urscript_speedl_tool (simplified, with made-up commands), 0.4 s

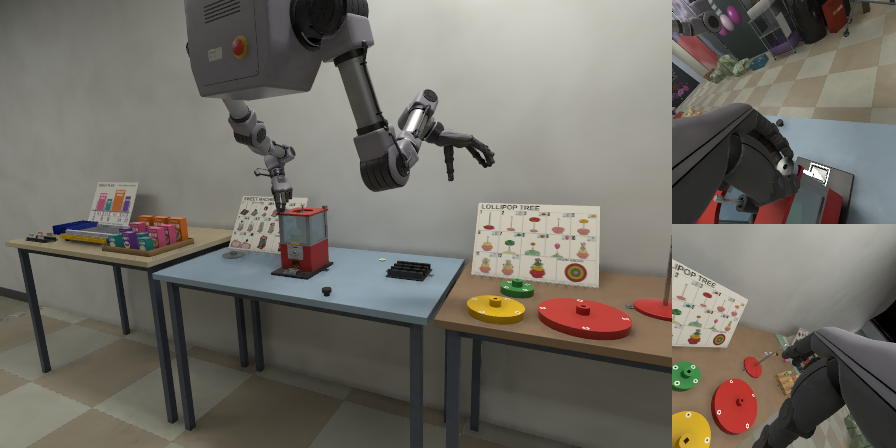R 387 90 1182, 33 92 -20, 94 -30 17, 96, tips 15 -12 123, 26 105 124, 5 106 125, -16 106 122, -40 102 103. L -246 253 1643, -1 100 0, -37 0 93, 20, tips 15 -29 124, 22 -63 125, 5 -64 125, -12 -43 56, -28 -40 50. Base. Camera 524, -1 20 98, 100 4 0

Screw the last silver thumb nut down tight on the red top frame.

right: speedl(in_tool([0.000, 0.000, 0.000, 0.00, 0.00, 0.00]), a=5)
right: rq_move(0)
right: set_thumb([0.000, 0.000, 0.000])
right: set_index([0.000, 0.000, 0.000])
right: set_middle([0.000, 0.000, 0.000])
right: set_ring([0.000, 0.000, 0.000])
right: set_little([0.000, 0.000, 0.000])
left: speedl(in_tool([-0.001, 0.000, 0.000, -0.01, 0.02, -1.85]), a=5)
left: rq_move(171)
left: set_thumb([0.000, 0.020, 0.002])
left: set_index([0.003, -0.023, 0.002])
left: set_middle([0.000, -0.017, 0.001])
left: set_ring([-0.001, 0.000, 0.007])
left: set_little([0.001, 0.004, 0.009])
set_base([0.000, 0.000, 0.000])
